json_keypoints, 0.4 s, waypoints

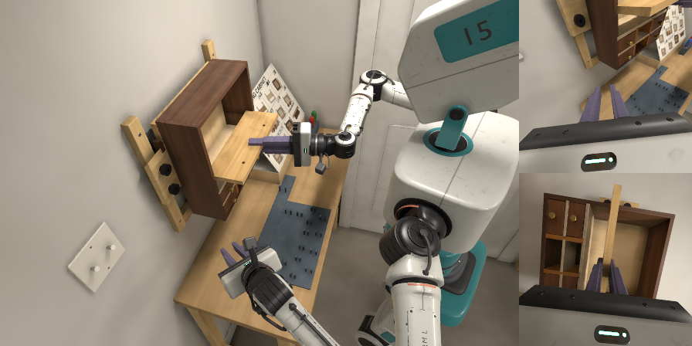R 531 144 418, 87 49 -1, 1 0 100, 14. L 416 408 309, 79 -30 -53, -36 -93 0, 22. Base. Camera 13 678 1040, 49 -51 -70, -79 -60 -11
{"right": {"points": [426.7, 84.8, 419.3, 530.9, 143.9, 401.3, 531.2, 143.9, 435.2]}, "left": {"points": [321.0, 444.0, 372.3, 408.7, 388.5, 308.6, 423.7, 427.8, 308.8]}, "base": [0.0, 0.0, 0.000]}

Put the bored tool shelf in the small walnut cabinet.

{"right": {"points": [469.7, 98.7, 418.5, 574.4, 157.4, 408.7, 574.4, 157.4, 428.7]}, "left": {"points": [320.9, 443.8, 372.3, 408.7, 388.2, 308.6, 423.6, 427.6, 308.8]}, "base": [0.1, 0.0, 0.000]}
